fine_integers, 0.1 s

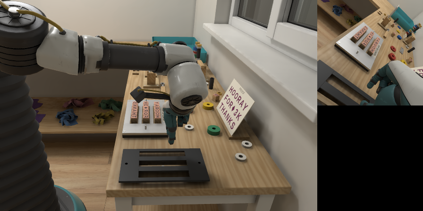R 339 -577 90, 1 0 -100, 64 77 1, 15, tips 15 26 124, 16 68 125, 6 43 74, -10 40 66, -22 39 59. Base. Camera -78 -943 473, 63 62 -46, 71 -70 2
33916,-57711,8967,10686,29438,75,1474,1526,2568,12384,1561,6774,12528,627,4310,7373,-984,4008,6607,-2163,3884,5917,0,0,0

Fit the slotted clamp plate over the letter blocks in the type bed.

34072,-57695,8875,10685,29468,77,1438,1543,2588,12388,1552,6700,12523,589,4353,7314,-987,4001,6589,-2145,3886,5922,-2191,567,-386
